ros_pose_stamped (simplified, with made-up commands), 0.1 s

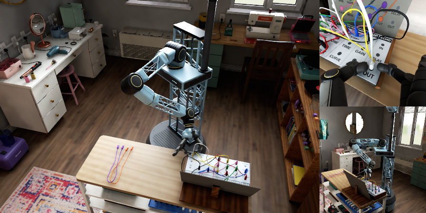R 337 550 68, 40 71 -58, 87 -49 2, 21, tips 0 -23 157, 30 125 157, 0 21 160, -30 124 158. Base. Camera 1189 1318 1410, -46 -62 -63, -80 60 0
pose: {position: {x: 0.3369, y: 0.5499, z: 0.0685}, orientation: {x: -0.765, y: -0.453, z: -0.398, w: 0.226}}
gripper: {position: 0.0205}
thumb: {thumb_x: 0.0000, thumb_y: -0.0233, thumb_z: 0.1574}
index: {index_x: 0.0303, index_y: 0.1247, index_z: 0.1570}
middle: {middle_x: 0.0000, middle_y: 0.0205, middle_z: 0.1602}
ring: {ring_x: -0.0303, ring_y: 0.1239, ring_z: 0.1578}
base: {forward: 0.0000, left: 0.0000, turn_left: 0.000}

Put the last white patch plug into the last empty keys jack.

pose: {position: {x: 0.3367, y: 0.5502, z: 0.0678}, orientation: {x: -0.803, y: -0.473, z: -0.318, w: 0.172}}
gripper: {position: 0.0206}
thumb: {thumb_x: 0.0000, thumb_y: -0.0232, thumb_z: 0.1574}
index: {index_x: 0.0303, index_y: 0.1247, index_z: 0.1572}
middle: {middle_x: 0.0000, middle_y: 0.0208, middle_z: 0.1606}
ring: {ring_x: -0.0303, ring_y: 0.1247, ring_z: 0.1573}
